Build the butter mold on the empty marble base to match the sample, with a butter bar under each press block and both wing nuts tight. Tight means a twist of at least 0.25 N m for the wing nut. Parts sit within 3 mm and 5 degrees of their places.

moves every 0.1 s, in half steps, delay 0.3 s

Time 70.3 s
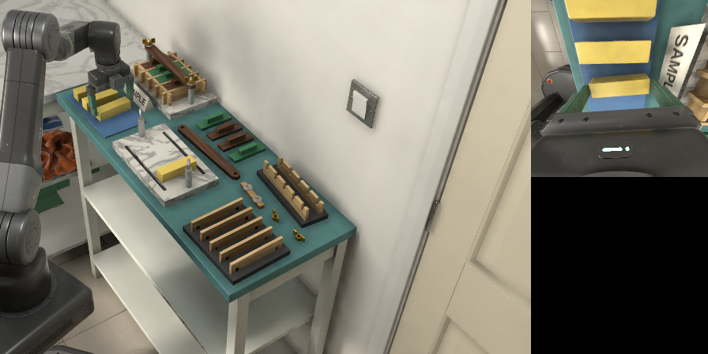C541 R414802656500600500574499567110e391698578

hold
R501498498
hold
R501498498499500502490
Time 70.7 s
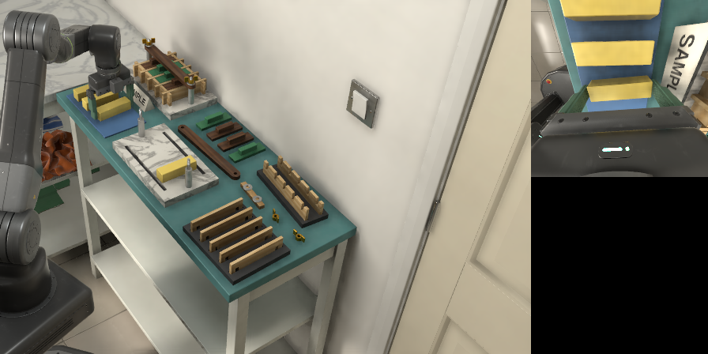C541 R414803656500600501574499567110e391698578

hold
R502498496500500500500
hold
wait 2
R501494498
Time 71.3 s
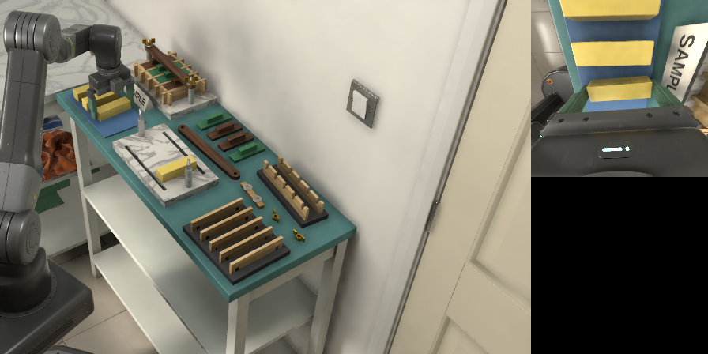C541 R414803655500600500574500567105e392699578

R502482494500500500494
R507464488
R519450475
R531442463500502500500
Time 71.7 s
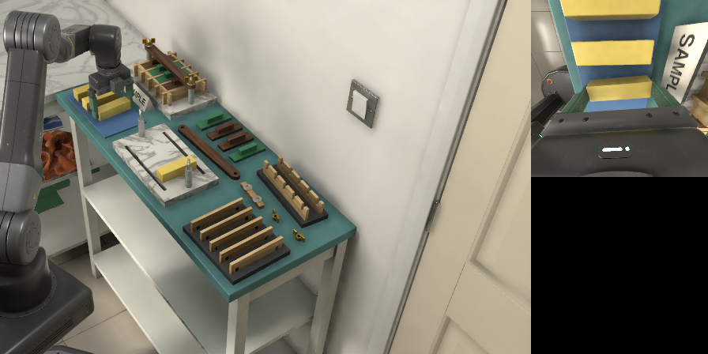C541 R414802655500600500574500567104e392698577

R538438449
R543436442500502500500
R549436438
R550436436500502500500
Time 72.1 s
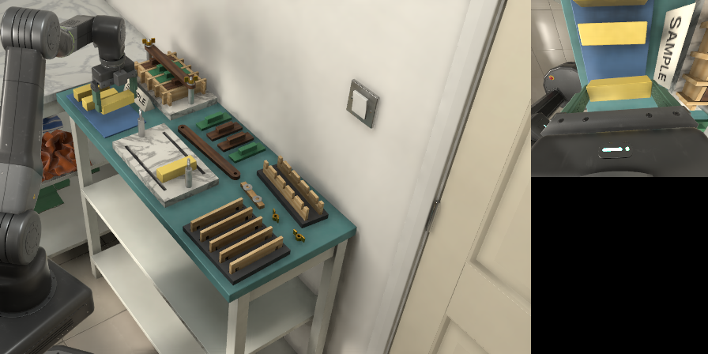C541 R419792650500600500575500566104e393693572

R551442434500504500500
R552450433498504499500
R558468429498504499500
R560490423
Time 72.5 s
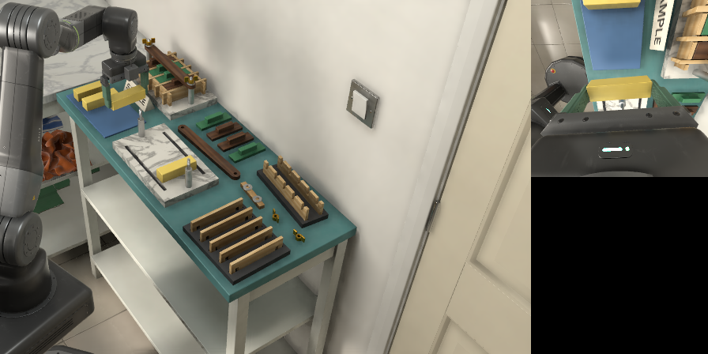C541 R431777634500600501576500565104e397682556

R559516425500502500500
R555536430500504500500
R552548431
R551552434
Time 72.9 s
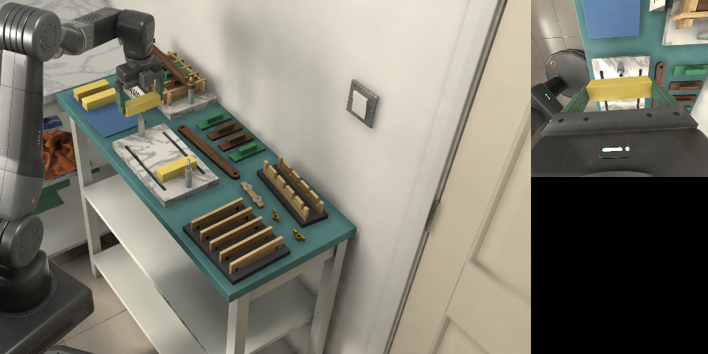C541 R444775619499600500578500563104e401678546

R546550441501502498500
R538544449501504498500
R530534458
R524524469498502499500
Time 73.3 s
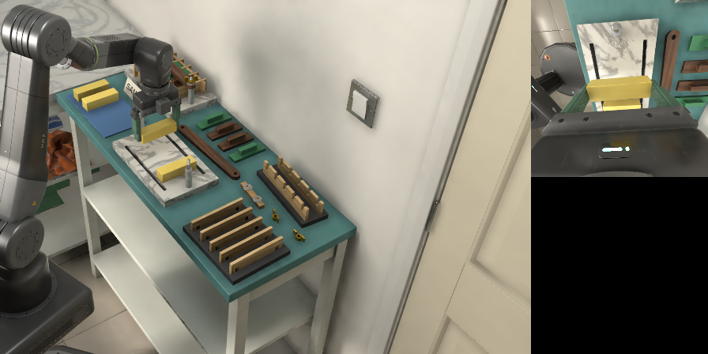C541 R455786605499600500579500562104e406678544

R515516478
R508510486
R503502493
hold
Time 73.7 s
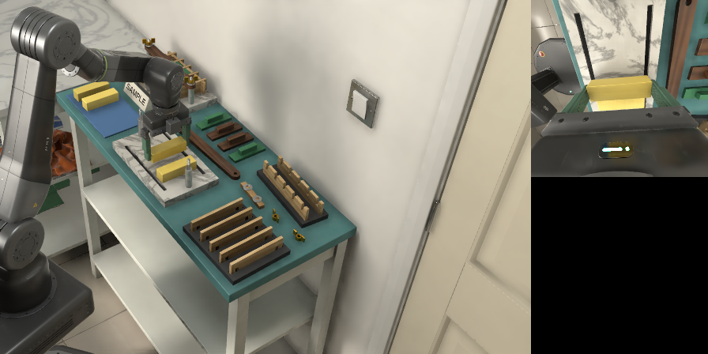C541 R460792598500600500580500560104e409678544

hold
hold
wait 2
R496500498
hold
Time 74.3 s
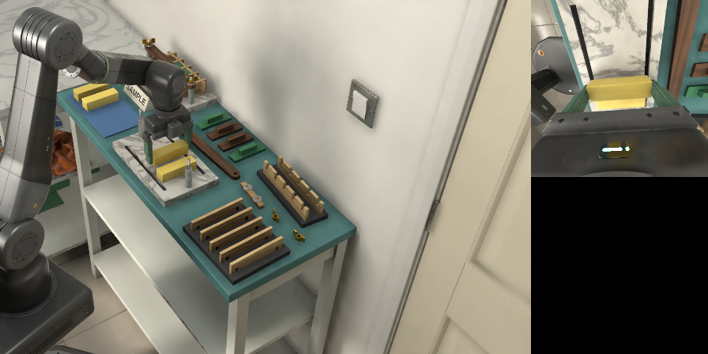C541 R461793597500600500580500560104e410679544

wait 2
R499506497
R500516496
R499518497
R499516497
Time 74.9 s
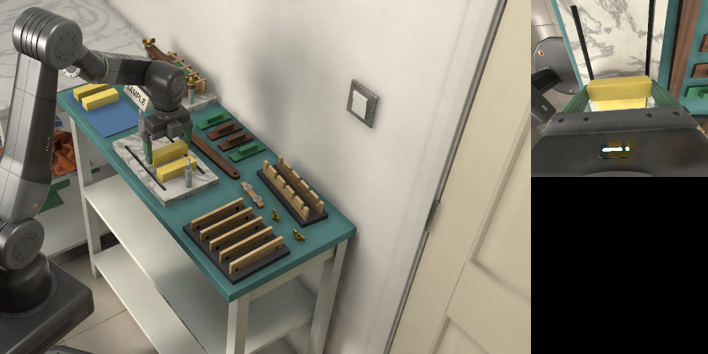C541 R461794597500600500580500560104e410679544

R499512497
R501508498
R500506500
hold
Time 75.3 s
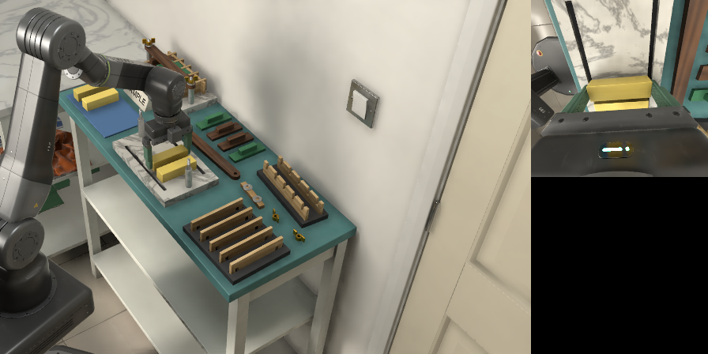C541 R461798597500600500580500560104e412680546

R498500499
hold
hold
R499498497500500500514
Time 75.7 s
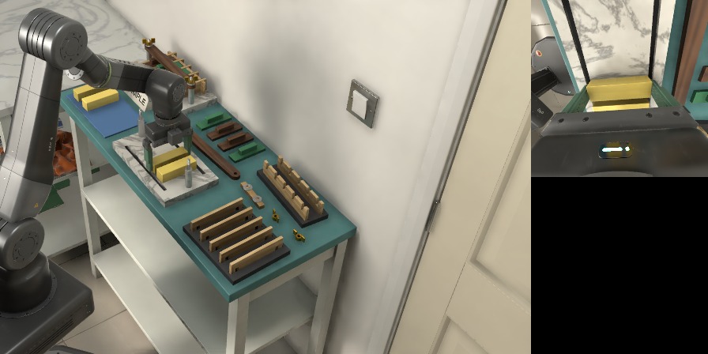C541 R461799597500600500580500560104e412680547

hold
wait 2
R498490499
R498472499
R490458509
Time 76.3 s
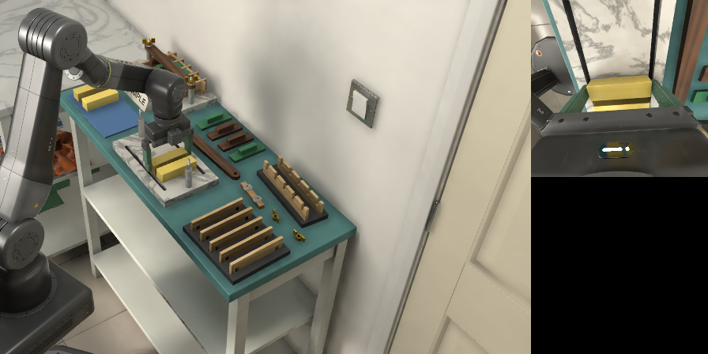C541 R461799597500600500580500560110e412680547

R477454525
R459466546
R443486565
R435500575
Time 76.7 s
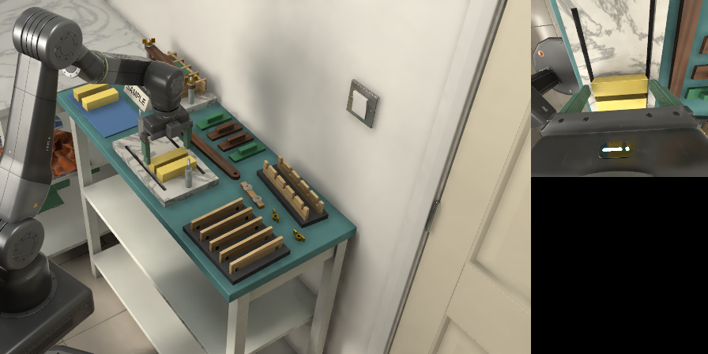C541 R459792600500600500580500560110e409678544

R433502578502498501500
R433502578
R432504576
R432504576
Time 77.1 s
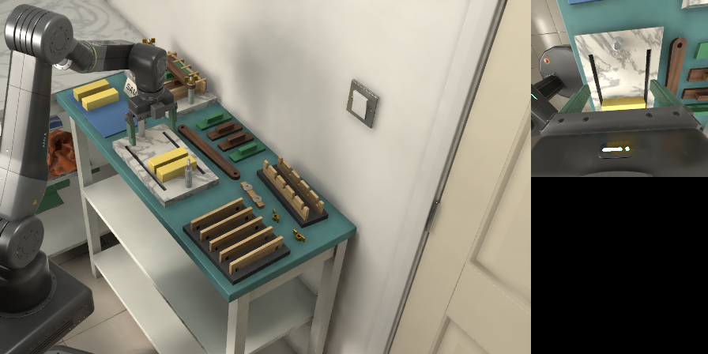C541 R446790616500600500579500561110e404680551

R434502577
R434502577
R434502577
R433502578500498500500
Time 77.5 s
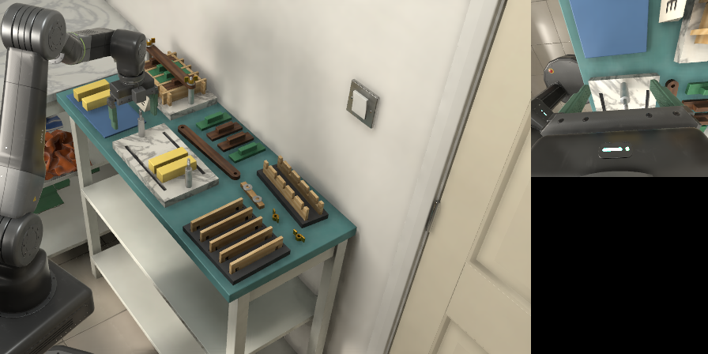C541 R433791631500600500579500561110e400684558

R434502577
R438504572
R443502565502500501500
R454502554
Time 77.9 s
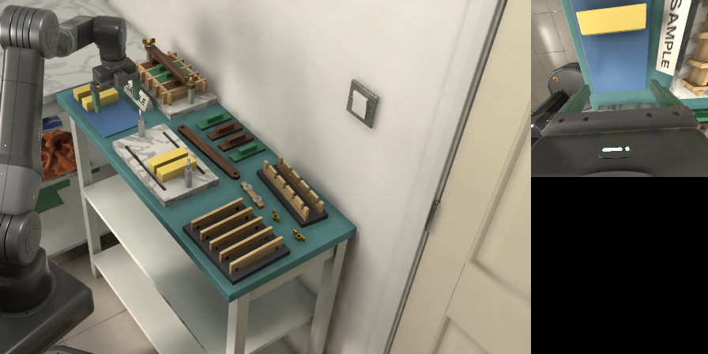C541 R418792648500600499579500561110e394690569

R464500541
R473500528
R484498517
R492498508
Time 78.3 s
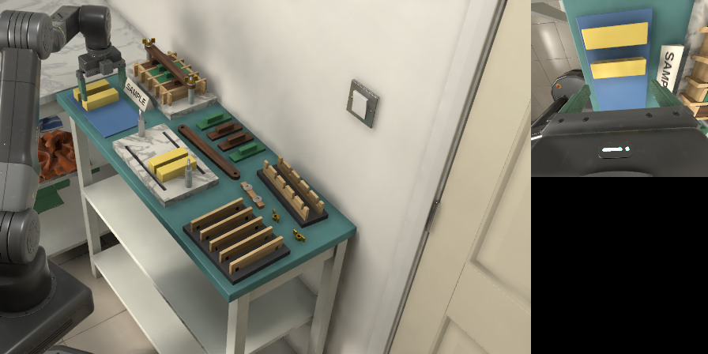C541 R406793663500600499579500561110e387700579

hold
hold
hold
R501498498
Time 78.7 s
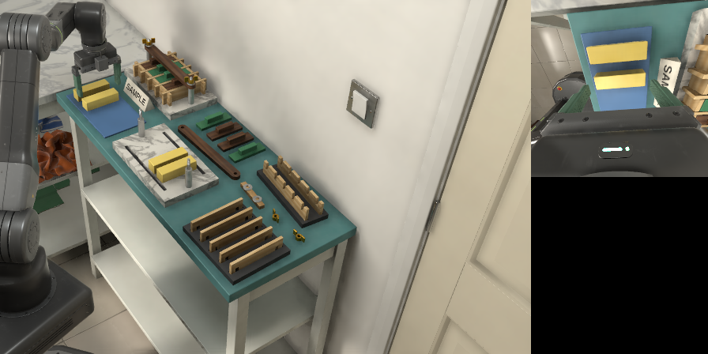C541 R403793666500600500579500562110e386701581

R501500498
R501512498
R502524496
R503532497
R501534498
R501530498
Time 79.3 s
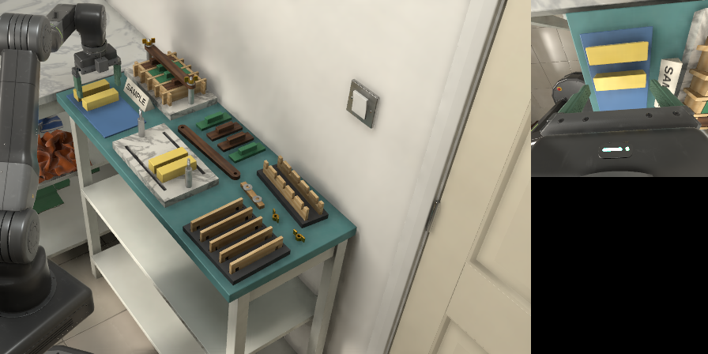C541 R403796666500600500579500562110e386702582

R499522497
R502512496
R501506498
R501502498
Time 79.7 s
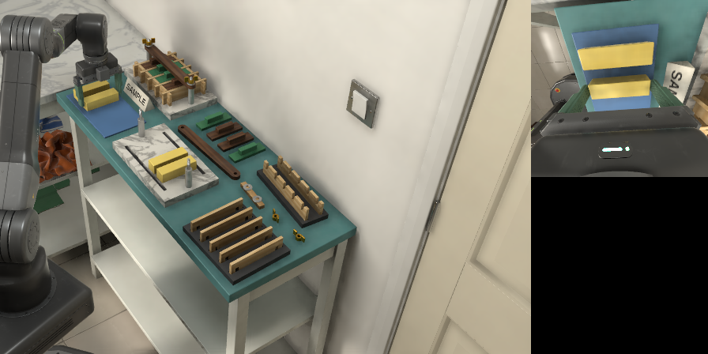C541 R404802666500600500579500562110e386704584

hold
hold
hold
hold
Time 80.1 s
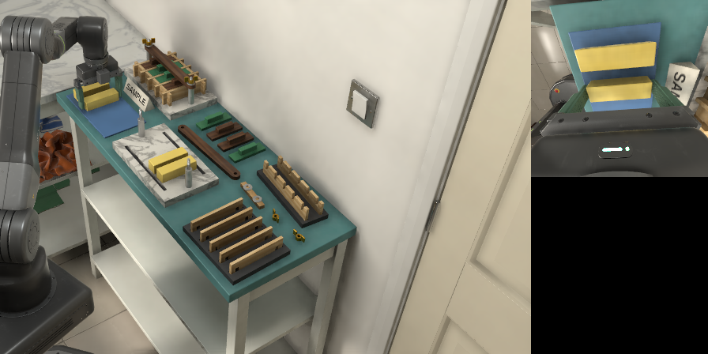C541 R404804666500600500579500562110e386705584

hold
R502498496
hold
hold
hold
R501496498500500500490
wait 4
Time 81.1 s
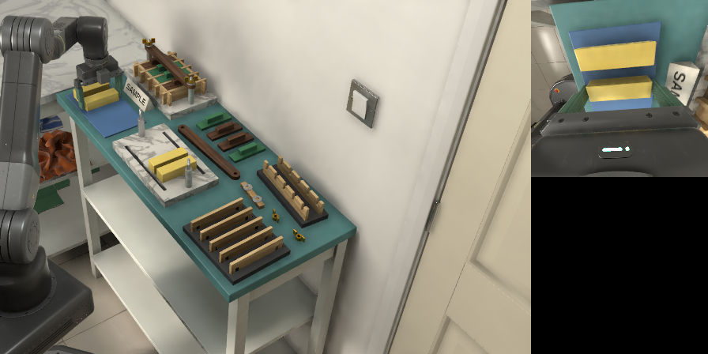C541 R404803666500600500579500562110e386705584

hold
R502490494500500500494
R506474490
R515458478
R530450465
R543448448
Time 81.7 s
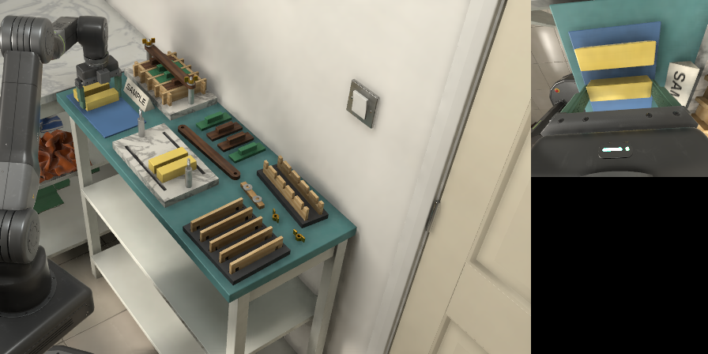C541 R404803666500600500579500562104e386705584

R553448435
R558448429
R560448428
R559448429
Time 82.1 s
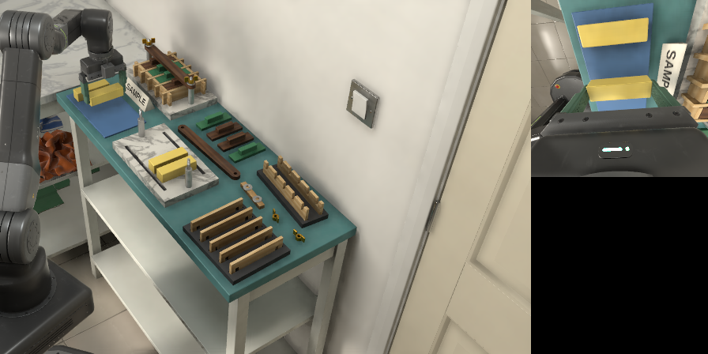C541 R411792657500600500579500562104e391694573

R558448429
R558450427500502500500
R561456426
R564472425
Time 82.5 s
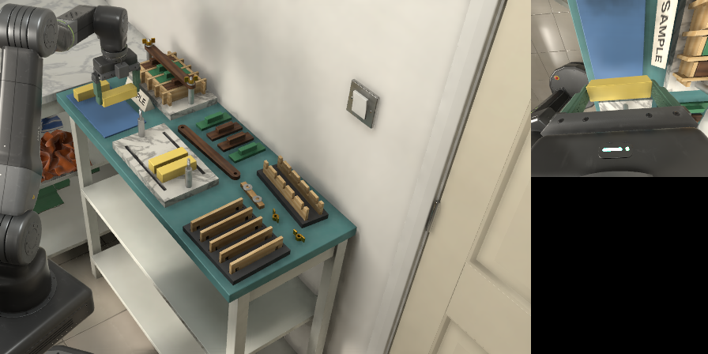C541 R424781642500600500579500562104e395685560

R564492423
R561518426
R554544432
R546560441
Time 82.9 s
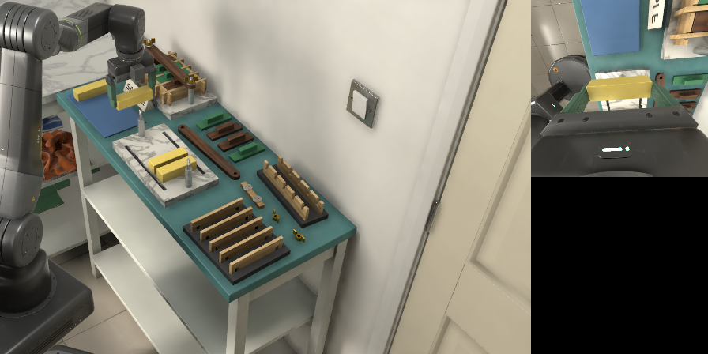C541 R436774628499600500579500561104e398680551

R540560451
R531552461
R524542469
R516528476
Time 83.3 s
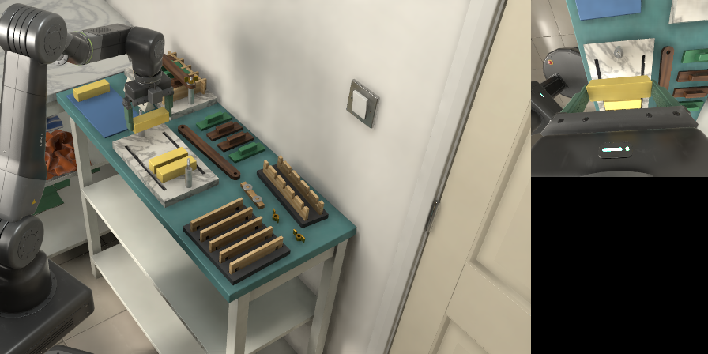C541 R449784612499600500579500561104e405679547

R511516485
R506508492
R502502496500502500500
hold
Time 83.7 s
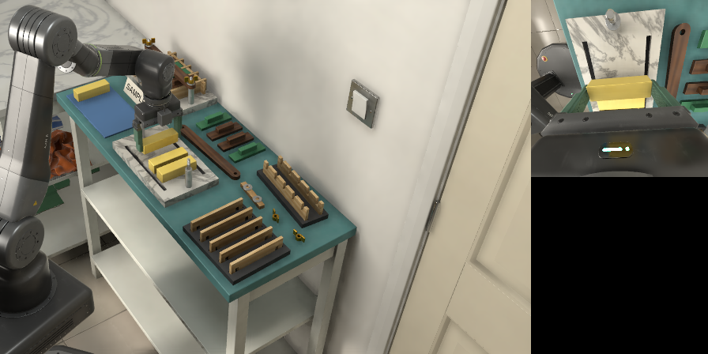C541 R454793606500600500579500561104e408680548

hold
R499498497
hold
hold
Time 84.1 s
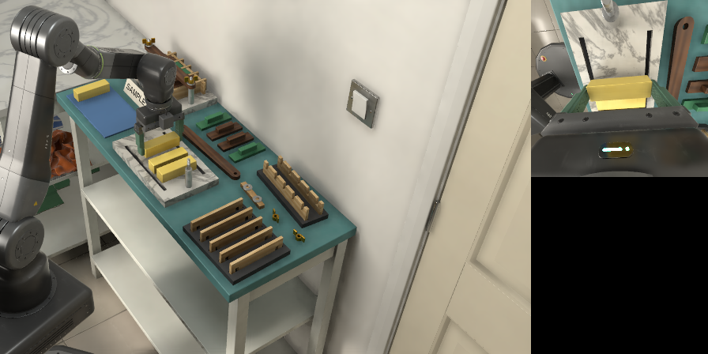C541 R455793605500600500580500560104e408680548

R498500499
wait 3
R498506499
R496516498
R498520499
R499516497
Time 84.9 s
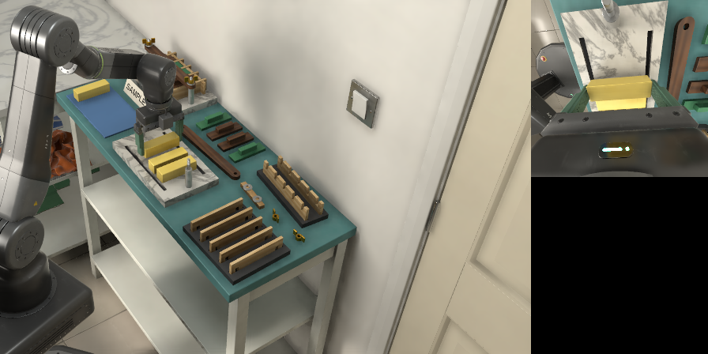C541 R455794606500600500580500560104e408680548

R499512497
R499508497
R500506500
hold
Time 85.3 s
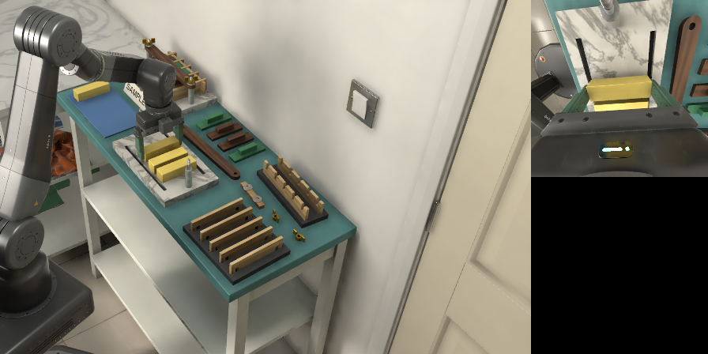C541 R454798606500600500580500560104e409681550

hold
R499498497
hold
hold
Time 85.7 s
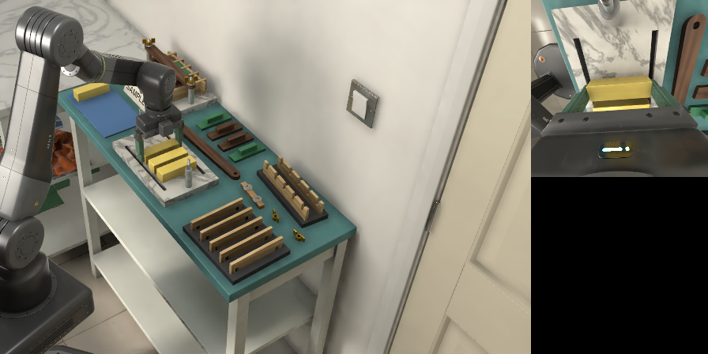C541 R454799606500600500580500560104e409682551

R499498497500500500514
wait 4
R500500500
R500496500
R499480497
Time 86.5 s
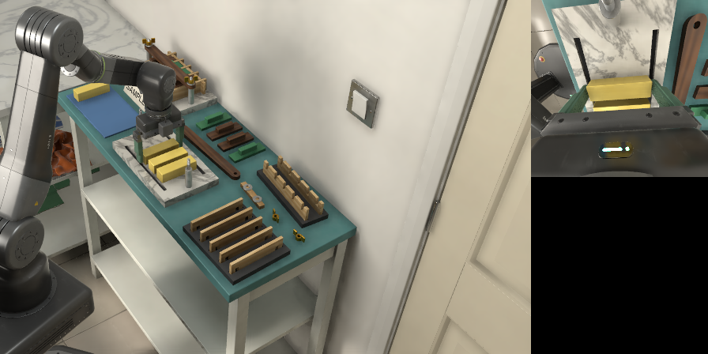C541 R454799606500600500580500560110e409681551

R496462500
R484454517
R468458536
R448476558
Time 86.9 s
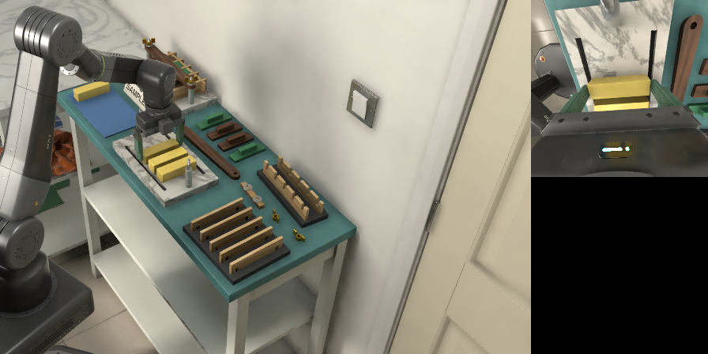C541 R454795606500600500580500560110e408680549

R435494573500498500500
R430502579
R430502579
R430502579
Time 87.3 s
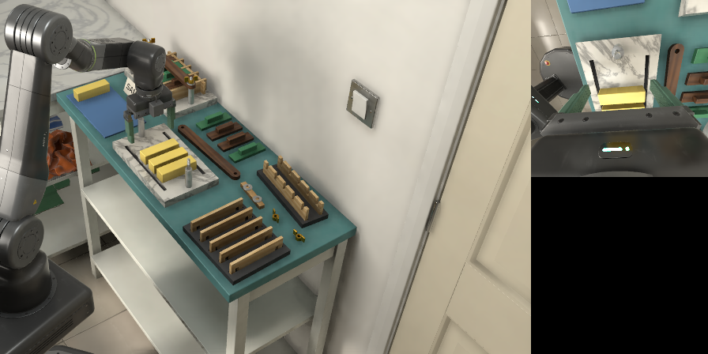C541 R444790618500600500580500561110e403681552

R430502579
R430502579
R432504580
R432504580
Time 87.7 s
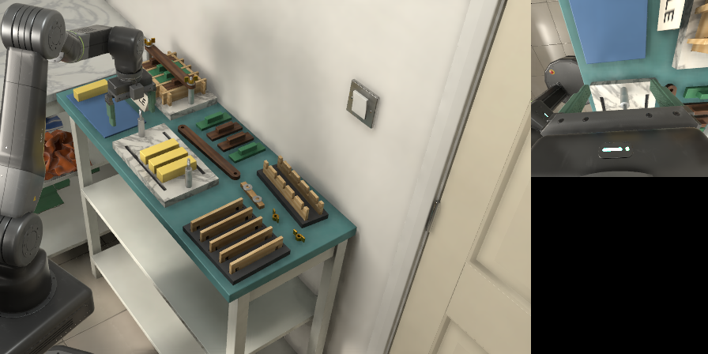C541 R431791634500600499579500561110e399685560

R431502578502498501500
R431502578
R433502578
R440502572
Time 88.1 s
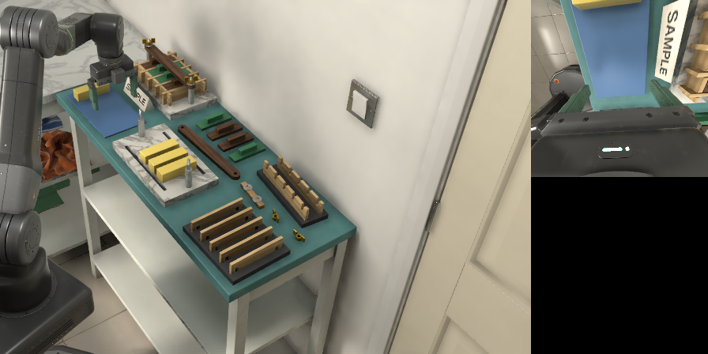C541 R414792654500600500579500561110e391694573

R446502562
R457502547
R468500536
R479498524
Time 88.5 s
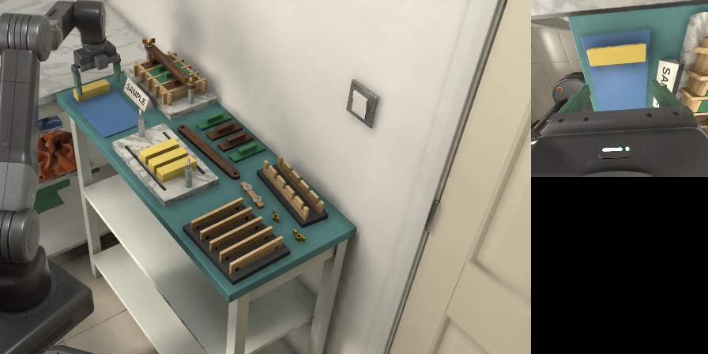C541 R400792670500600500579500561110e385704584

R488498514
R494498504
hold
hold
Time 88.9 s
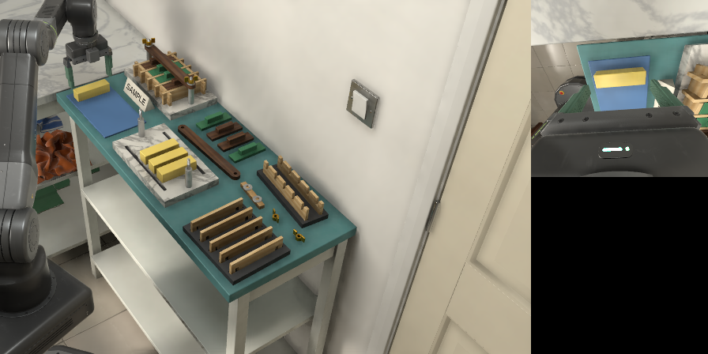C541 R395793677500600500579500562110e382710588

hold
hold
hold
R503498497
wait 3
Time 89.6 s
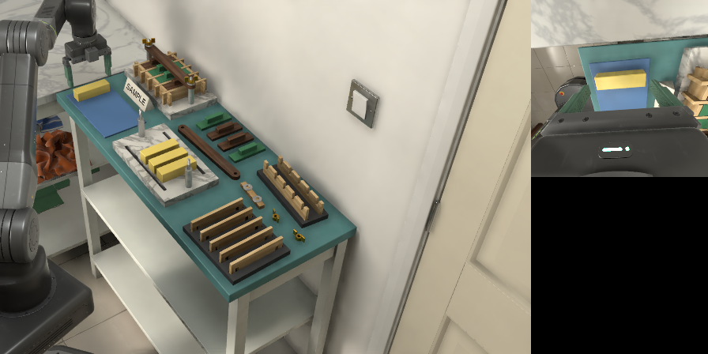C541 R395793677500600500579500562110e382710588

R501510498
R501524498
R501534498
R501534498
R501528498
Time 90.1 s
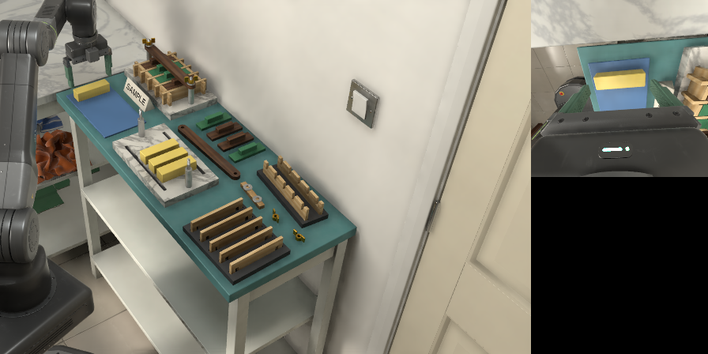C541 R395794677500600500579500562110e382710588

R501522498
R500514496
R500506496
R501500498
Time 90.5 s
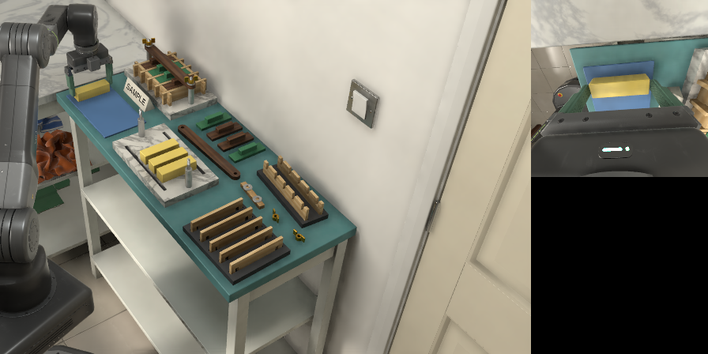C541 R395802677500600500579500562110e382713590

hold
hold
hold
R499498497500500500490
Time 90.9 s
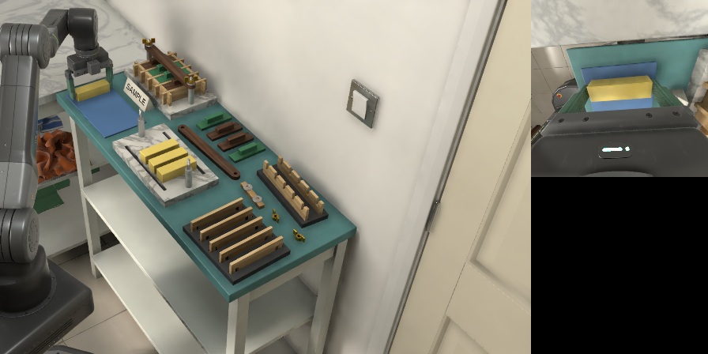C541 R395804677500600500579500562110e382713590

hold
hold
hold
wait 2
R504488495500500500494
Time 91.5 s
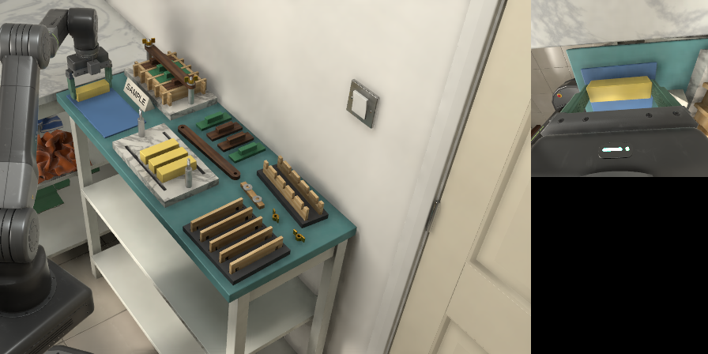C541 R395804677500600500579500562104e382713591

R509472489
R519458475
R533452457
R549452440
R560454428
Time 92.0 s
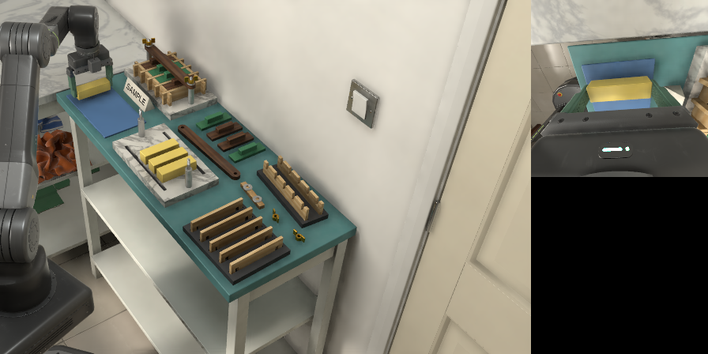C541 R397799675500600500579500562104e383710588

R565454421
R565454421
R565454421
R566456419
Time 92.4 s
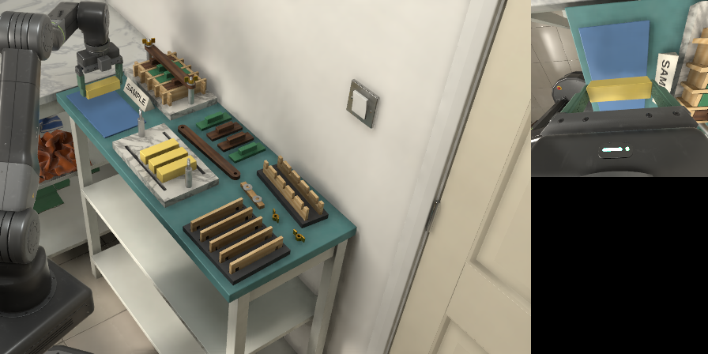C541 R409789660499600500579500561104e389696576

R566456419498502499500
R567456422
R568460420
R569468418
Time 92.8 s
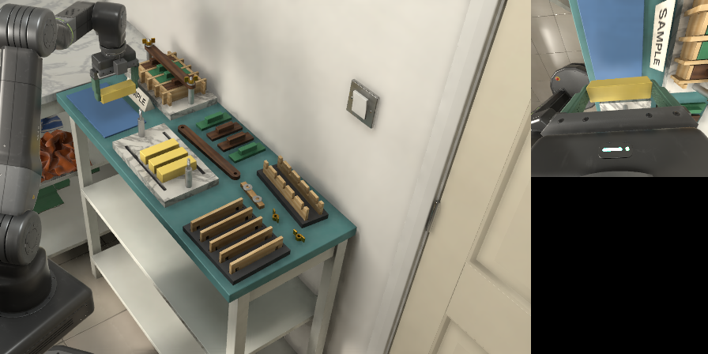C541 R423780643500600500579500561104e395686562

R566488419
R563518422
R552546437
R534564460501502498500
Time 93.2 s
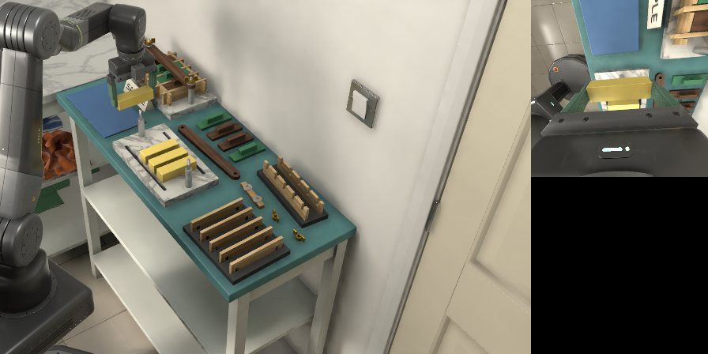C541 R438774626500600500579500561104e399679550

R519568475
R511556483
R507540488500500500500
R504524491
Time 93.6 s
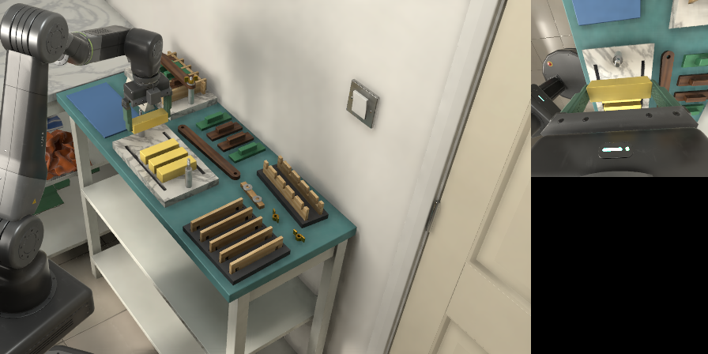C541 R447787616500600500580500560104e403680550

R502510494
hold
hold
hold
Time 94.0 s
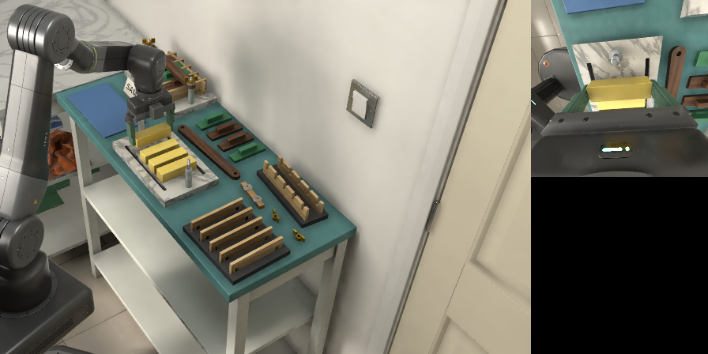C541 R448793614500600500580500560104e405681552

hold
R498500499
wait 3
R498508499
R498516499
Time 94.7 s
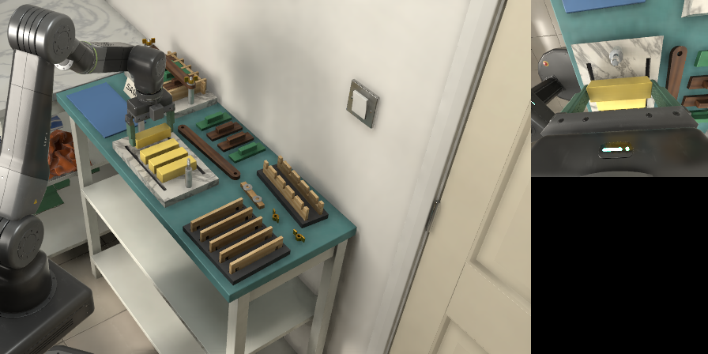C541 R448794614500600500580500560104e405681552

R501520498
R501516498
R501512498
R499508497
R499506497
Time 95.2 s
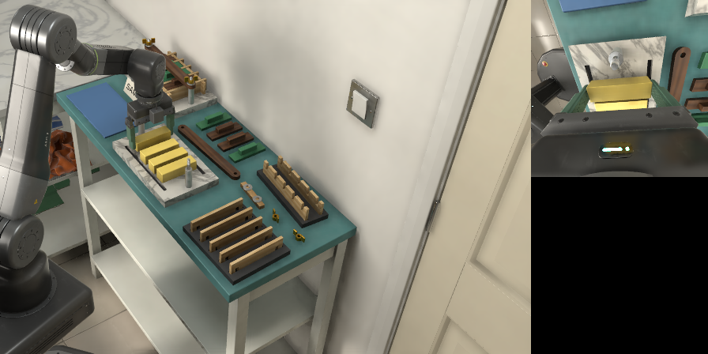C541 R448797614500600500580500560104e406683554

hold
hold
hold
R499500497500500500514
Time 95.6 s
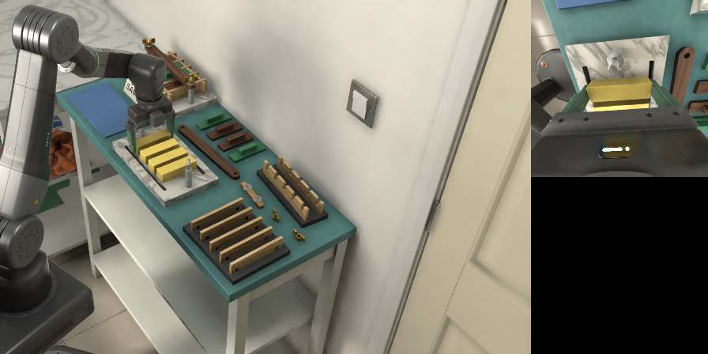C541 R448799614500600500580500560104e406683555

hold
hold
hold
hold
R500498500
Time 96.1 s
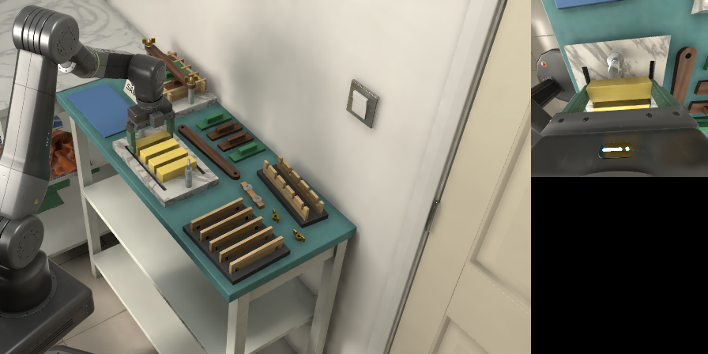C541 R448800614500600500580500560110e406683555

R500488500
R499470497
R512456492
R537452485
R562464476500502500500
